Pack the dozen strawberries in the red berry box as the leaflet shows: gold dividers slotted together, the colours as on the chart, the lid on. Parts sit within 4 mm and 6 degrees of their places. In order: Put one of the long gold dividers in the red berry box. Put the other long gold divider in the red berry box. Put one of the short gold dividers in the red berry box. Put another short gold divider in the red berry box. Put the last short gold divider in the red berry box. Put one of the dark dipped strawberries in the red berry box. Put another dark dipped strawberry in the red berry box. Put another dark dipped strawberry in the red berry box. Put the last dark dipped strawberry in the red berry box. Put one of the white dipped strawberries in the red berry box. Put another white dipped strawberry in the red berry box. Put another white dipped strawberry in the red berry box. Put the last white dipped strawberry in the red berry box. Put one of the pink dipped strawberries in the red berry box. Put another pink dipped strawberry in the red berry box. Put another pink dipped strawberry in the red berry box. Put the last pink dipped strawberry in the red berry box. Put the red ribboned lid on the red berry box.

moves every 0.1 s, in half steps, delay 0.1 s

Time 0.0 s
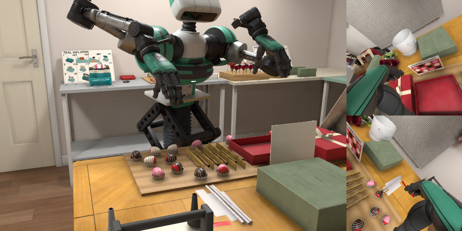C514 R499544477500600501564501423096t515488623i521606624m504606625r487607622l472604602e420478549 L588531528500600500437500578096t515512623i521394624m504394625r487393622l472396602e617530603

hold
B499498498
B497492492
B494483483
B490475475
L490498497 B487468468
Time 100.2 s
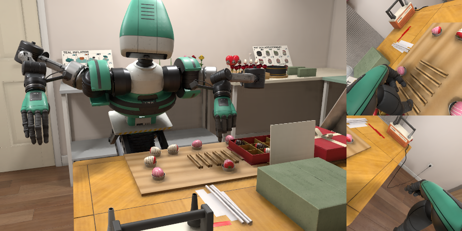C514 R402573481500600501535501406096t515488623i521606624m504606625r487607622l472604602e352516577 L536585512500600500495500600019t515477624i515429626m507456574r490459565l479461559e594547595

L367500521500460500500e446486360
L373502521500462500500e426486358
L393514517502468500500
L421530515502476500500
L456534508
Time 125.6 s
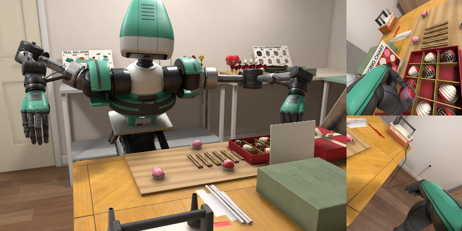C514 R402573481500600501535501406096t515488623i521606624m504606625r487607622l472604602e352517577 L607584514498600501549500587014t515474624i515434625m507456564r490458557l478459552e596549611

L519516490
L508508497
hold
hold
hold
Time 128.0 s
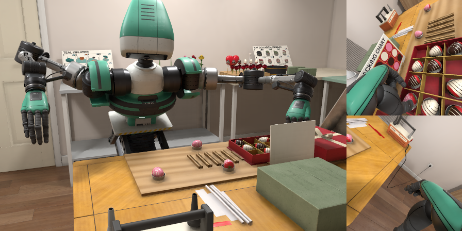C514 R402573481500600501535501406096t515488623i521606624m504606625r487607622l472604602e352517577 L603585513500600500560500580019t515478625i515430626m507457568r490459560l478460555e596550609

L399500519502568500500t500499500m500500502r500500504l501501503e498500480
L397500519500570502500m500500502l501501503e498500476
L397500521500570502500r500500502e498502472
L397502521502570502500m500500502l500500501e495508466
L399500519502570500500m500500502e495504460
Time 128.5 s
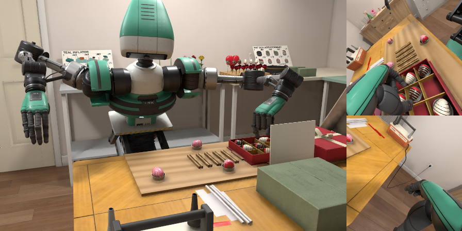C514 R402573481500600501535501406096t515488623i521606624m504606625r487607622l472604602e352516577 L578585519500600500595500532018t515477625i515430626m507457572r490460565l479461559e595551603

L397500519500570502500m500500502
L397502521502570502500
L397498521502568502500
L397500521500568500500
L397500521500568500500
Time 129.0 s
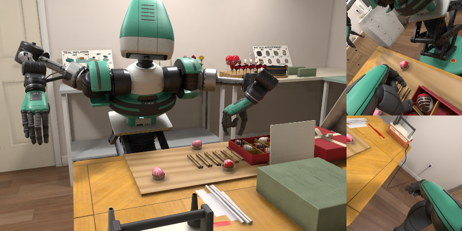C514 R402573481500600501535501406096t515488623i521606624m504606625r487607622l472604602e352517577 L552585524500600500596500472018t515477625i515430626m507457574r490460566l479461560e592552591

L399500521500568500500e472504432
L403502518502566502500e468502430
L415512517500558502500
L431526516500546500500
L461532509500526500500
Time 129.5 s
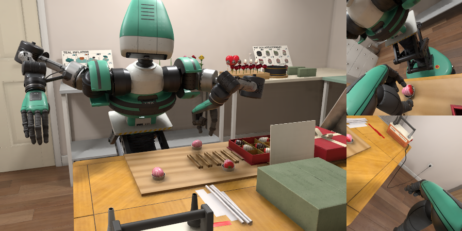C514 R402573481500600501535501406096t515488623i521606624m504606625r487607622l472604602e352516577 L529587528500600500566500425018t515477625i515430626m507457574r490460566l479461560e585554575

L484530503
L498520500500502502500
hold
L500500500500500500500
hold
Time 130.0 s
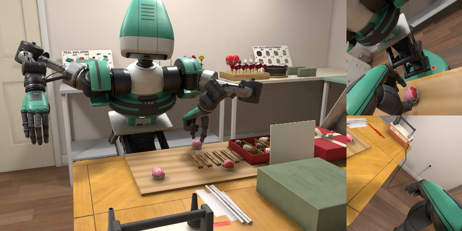C514 R402573481500600501535501406096t515488623i521606624m504606625r487607622l472604602e352516577 L525592529500600500560500420018t515477625i515430626m507457574r490460566l479461560e584556573

hold
L498504502500502500500
L496510502500504500500
L496518502
L498520502500502500500
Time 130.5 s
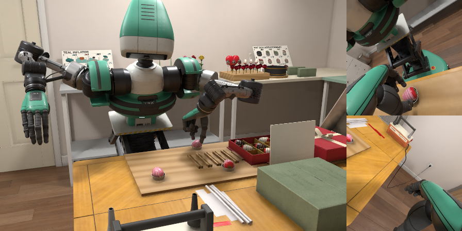C514 R402573481500600501535501406096t515488623i521606624m504606625r487607622l472604602e352516577 L525594529500600500559500419018t515477625i515430626m507457574r490460566l479461560e584557573

L500514502
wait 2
L500500500
hold
Lt500494500i500506500
hold
Lt500494500i500507500
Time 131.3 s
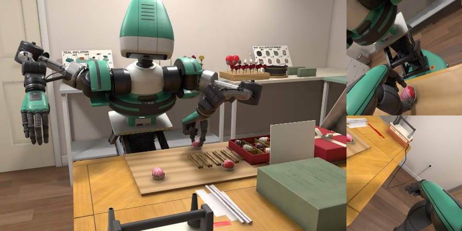C514 R402573481500600501535501406096t515488623i521606624m504606625r487607622l472604602e352516577 L525596529500600500558500419014t515474625i515432626m507457574r490460566l479461560e584558573

Lt501496499i501505499
Lt501492498i501509498m500500497r500500497l500500498
Li501508497l501500497
L500488500t500490498i501510498m500500497r500500497
L500470500i501510498m500500497r500500497l501499497
L508450495500490500500e504476502
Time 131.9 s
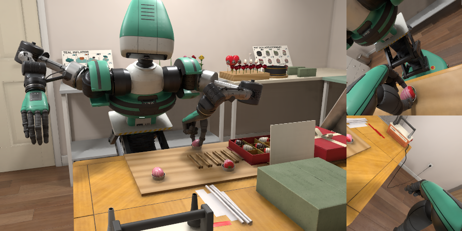C514 R402573481500600501535501406096t515488623i521606624m504606625r487607622l472604602e352516577 L525593529500600500558500419013t515474625i515434626m507457570r491460562l479461556e584557573

L523440486500472500500t501490498m500500497r500500497l500500498e511470513
L538448477500452500500m500500497r499500497l500500498e518474527
L550472470500440500500e523486538
L555492467500434500500m500499498r500499498l500499499e524494544
L557500465500432500500e524498548
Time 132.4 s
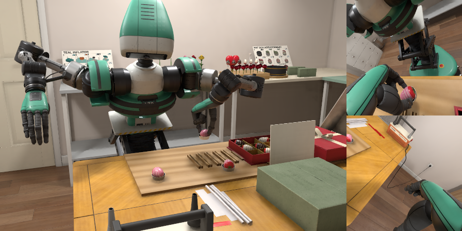C514 R402573481500600501535501406096t515488623i521606624m504606625r487607622l472604602e352516577 L534584523501600501586500449013t515474625i515434626m507456566r490459558l479460553e588552580

L555500467500432500500e522496548
L555500467500432500500m499500499r499499499l500499499
L555498465498432500500
L555498467498432500500
L555498467498432500500
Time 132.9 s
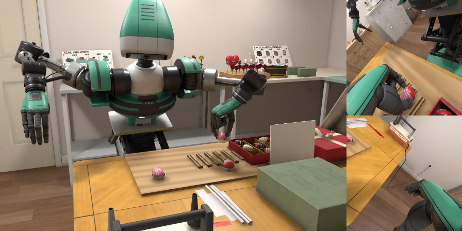C514 R402573481500600501535501406096t515488623i521606624m504606625r487607622l472604602e352517577 L548584515500600501600500507014t515473625i515434626m506456565r490458557l478459552e593552591

L555498467500432500500
L555500465500432500500e509490535
L555500467500432498500e507488534
L553498467498432498500e507490530
L553498467498434498500e504492524
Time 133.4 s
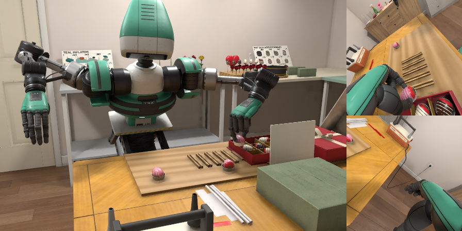C514 R402573481500600501535501406096t515488623i521606624m504606625r487607622l472604602e352516577 L562584506500600501578500562014t515473625i515434626m506456565r490458557l478459552e595550599

L550502470498438500500
L544502472498446500500
L531510481500460498500
L519516488500474498500
L509514493500486498500
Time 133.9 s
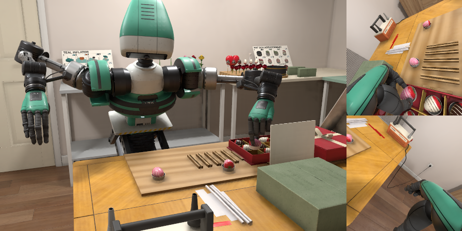C514 R402573481500600501535501406096t515488623i521606624m504606625r487607622l472604602e352516577 L572586500499600501546499589014t515473625i515434626m506456565r490458557l478459552e595550602

hold
hold
L498500502
hold
L500502500
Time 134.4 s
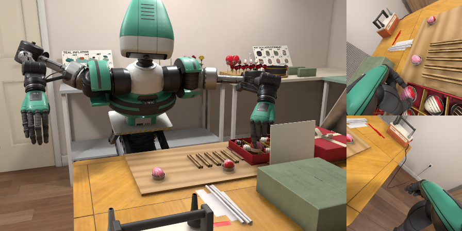C514 R402573481500600501535501406096t515488623i521606624m504606625r487607622l472604602e352516577 L572587500500600501544499590014t515473625i515434626m506456565r490458557l478459552e595550603

L500512500
L498524500
L498532500
L500534500
L500528500
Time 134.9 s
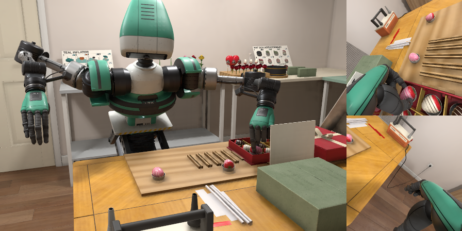C514 R402573481500600501535501406096t515488623i521606624m504606625r487607622l472604602e352516577 L572593499500600501544499590014t515473625i515434626m506456565r490458557l478459552e595551603

L500518502
L500506500
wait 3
Lt500493498i501507498
L500500502t500498500i500503500
Lt500501500i500499500
L500496500t500501500i500499500
L500482500t500502500i500498500
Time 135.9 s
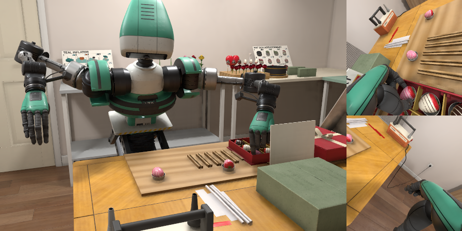C514 R402573481500600501535501406096t515488623i521606624m504606625r487607622l472604602e352516577 L572595500500600501544499590016t514475625i515432626m506456565r490458557l478459552e595552603

L496466498500504500500t500502500i500498500
L474450496498520500500t500504500i500496500m500500502r500500502l500501501
L447448492498538500500t500502499i500497499m500502504r500501504e495488464
L426466482500554500500i500499499m500503505l501503503e489492441
L421486471502562500500t500499500m500502504r501502504l501501505
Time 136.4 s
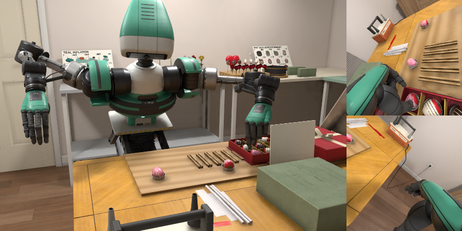C514 R402573481500600501535501406096t515488623i521606624m504606625r487607622l472604602e352516577 L565585499500600500559500581020t514478624i515428626m506457568r490459560l478460553e594550596

L424498450500566500500i500501500m500499505r501502503
L428500432500566502500m500498504r500501503
L433502417500564500500m500498503l500500502
L440504409500562500500
L449514418500554500500r500499501
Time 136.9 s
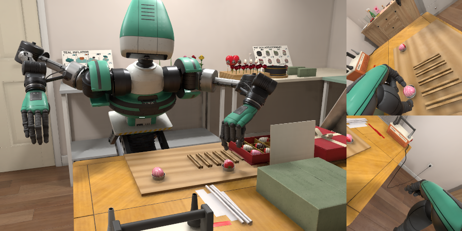C514 R402573481500600501535501406096t515488623i521606624m504606625r487607622l472604602e352516577 L547585483500600501593500536019t514477625i515429626m506457573r490461564l479461559e579551566

L460528435498542500500m500500501r500499501
L477534464498524498500r500499501
L493530487
L502518500
hold
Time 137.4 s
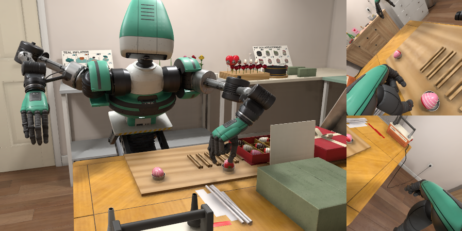C514 R402573481500600501535501406096t515488623i521606624m504606625r487607622l472604602e352516577 L540591472500600501599500511019t514477625i515429626m506457574r490460566l478461559e565552553

hold
L500498500500500500500
hold
hold
L505488508
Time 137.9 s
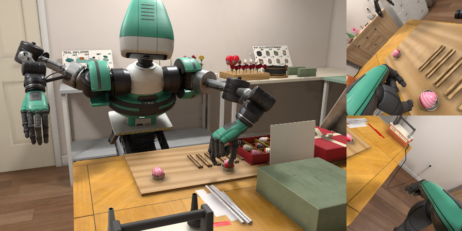C514 R402573481500600501535501406096t515488623i521606624m504606625r487607622l472604602e352516577 L540592472500600501599500511019t514477625i515429626m506457574r490460566l478461559e565552553

L511478517500504500500e517488515
L525482536500506500500e537492529
L532496551500510500500
L528512544
L516518523
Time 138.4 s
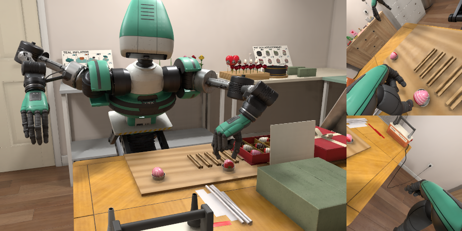C514 R402573481500600501535501406096t515488623i521606624m504606625r487607622l472604602e352516577 L545589479500600500600500506019t514477625i515429626m506457574r490460566l478461559e573552560

L505514508
hold
hold
hold
L500514500
L498528500
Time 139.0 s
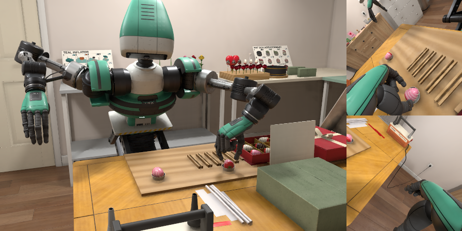C514 R402573481500600501535501406096t515488623i521606624m504606625r487607622l472604602e352516577 L546592481500600500600500506019t514477625i515429626m506457574r490460566l478461559e574553561

L500524500
L500508500
hold
hold
hold
Lt500494500i500506500
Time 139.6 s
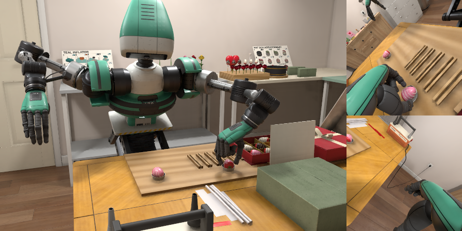C514 R402573481500600501535501406096t515488623i521606624m504606625r487607622l472604602e352516577 L546595481500600501600500506019t514477625i515429626m506457574r490460566l478461559e574555561

hold
Lt500494500i500506500
Lt501497499
Lt501493498i501508498m500500498r500500499l500500499
Lt501492498m500500497r500500497l501500497
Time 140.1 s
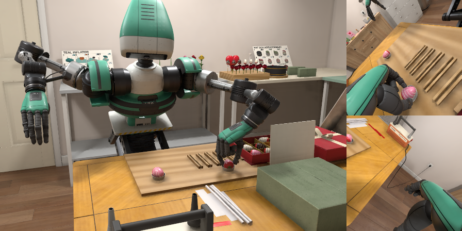C514 R402573481500600501535501406096t515488623i521606624m504606625r487607622l472604602e352516577 L546595481500600501600500506014t515474625i515433626m506457574r490460565l478461559e574555561

L500490502t501490498i502510498m500500497
L500470502i501509498m500500497r500500497l501499497
L515450513500492500500m500500497r500500497
L539438533500474500500m500500497l500500498e546476550
L571446556500456500500m500500497r500500497l500500498e572484592
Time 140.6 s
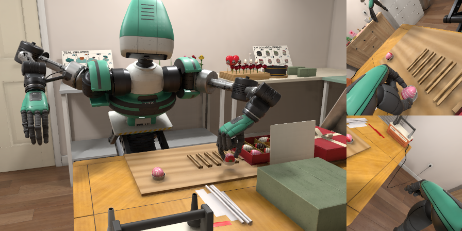C514 R402573481500600501535501406096t515488623i521606624m504606625r487607622l472604602e352516577 L550587484500600501599500513013t515473625i515433626m506456569r490460561l479460555e578552565

L593470576500442500500e581494624
L604492586500436502500m500500497r500499498l500499498e574500640
L606498589500434502500
L604498588500434500500
L604496588500434500500t500491498m500499499r499499499
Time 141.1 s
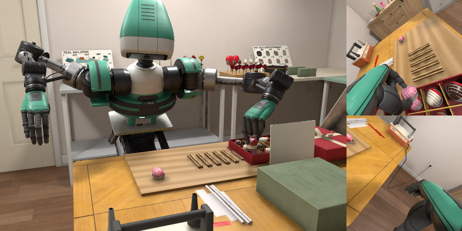C514 R402573481500600501535501406096t515488623i521606624m504606625r487607622l472604602e352517577 L575584504500600500578500563013t515473625i515433626m506456565r490459558l478459552e595550599

L597500582502438500500
L584504571502446500500
L561510551502462500500
L539516531500478500500
L517516515500490500500
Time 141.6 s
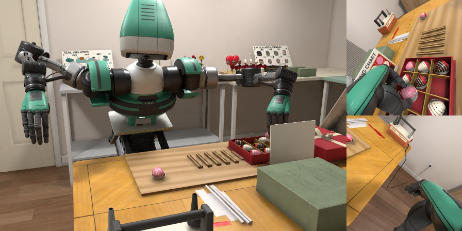C514 R402573481500600501535501406096t515488623i521606624m504606625r487607622l472604602e352517577 L593586520499600500546500589013t514473625i515433626m507456564r490458557l478459552e595548622

L506508505
hold
hold
L500500500
L500502500
L500512500
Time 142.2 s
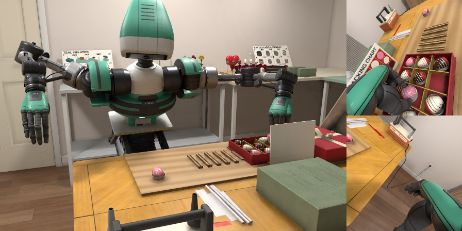C514 R402573481500600501535501406096t515488623i521606624m504606625r487607622l472604602e352517577 L594587521499600501545500589013t514473625i515433626m507456564r490458557l478459552e595548623

L500524500
L500532500500498500500
L500534500
L500526500
L500518500
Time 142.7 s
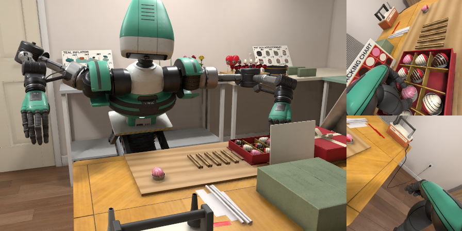C514 R402573481500600501535501406096t515488623i521606624m504606625r487607622l472604602e352517577 L594593520499600501544500590013t514473625i515433626m507456564r490458557l478459552e595549623

L500508500
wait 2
Lt500495499i501505499
Lt501500500i500501500
L500498500t500501500i500499500
L500496500t500502500i500498500
L500482500t500502500i500498500
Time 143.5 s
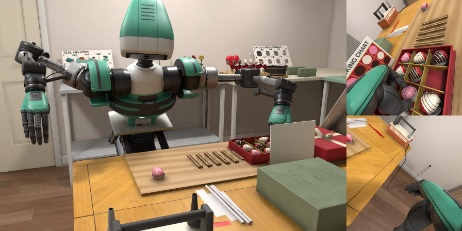C514 R402573481500600501535501406096t515488623i521606624m504606625r487607622l472604602e352517577 L594595520499600501544500590016t514475625i515432626m507456564r490458557l478459552e595549623

L494466499500502500500t500503500i500497500
L464452483500506500500m500501503r500500502l500500502
L429452464500510500500m500501506r500500504l500501504e505494461
L397466446500512500500m500501507r500501503l500501503
L384484438500514500500t501500500m500500503r500500502
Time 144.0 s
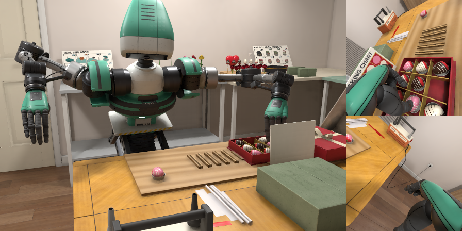C514 R402573481500600501535501406096t515488623i521606624m504606625r487607622l472604602e352516577 L585586516500600501548500588020t514478625i515429626m507457569r490459560l478460555e596548617

L376500436500516500500i500501500m500500502r500500502l500500502
L376500436500516500500m500500502
L376500436498516500500i500501499r500500502l501500502e486504409
L376498436498516500500m500500502r500500502l501500502e480502405
L376498436498516500500t500499500m500499502r500500502e472502402
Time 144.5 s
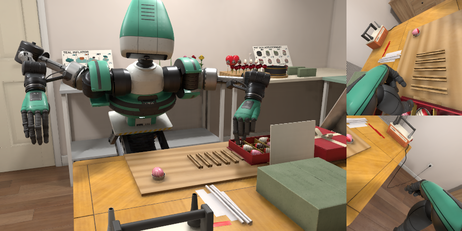C514 R402573481500600501535501406096t515488623i521606624m504606625r487607622l472604602e352516577 L554585500500600501560499580019t515478625i515429625m507457572r490459563l478460558e593550594

L376502436500516502500e463504399
L378498436498516502500r500501501l500501501e453500398
L378500438498516500500e445500400
L378498438498516500500r500501501e436498403
L376500436498516500500l501500500e424496404
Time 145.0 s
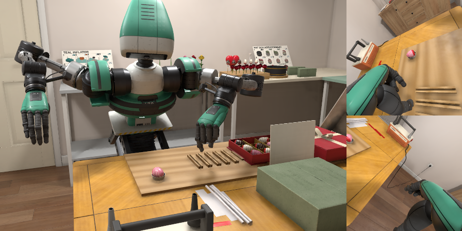C514 R402573481500600501535501406096t515488623i521606624m504606625r487607622l472604602e352516577 L523585484500600501571499571019t515477625i515429625m507456574r490460565l478461560e581550568

L378500436498516500500e414496411
L383504440498514500500e409496419
L401514450498512500500
L425528462498510500500
L460534477
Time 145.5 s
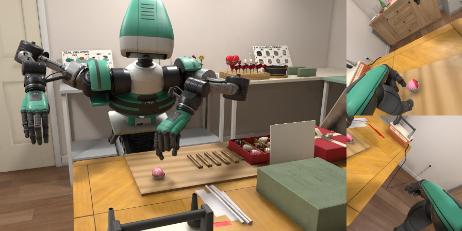C514 R402573481500600501535501406096t515488623i521606624m504606625r487607622l472604602e352516577 L494587469500600501579499561019t515477625i515429625m507456574r490460566l479461560e560551549

L485530489
L500518498
hold
hold
hold
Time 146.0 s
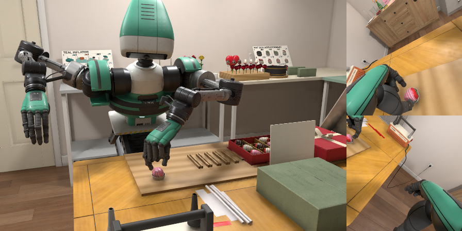C514 R402573481500600501535501406096t515488623i521606624m504606625r487607622l472604602e352516577 L491592467500600501580500560019t515477625i515429625m507456574r490460566l479461560e558553549

L500514500
L500526500500502500500
L500522502
L500508502
hold
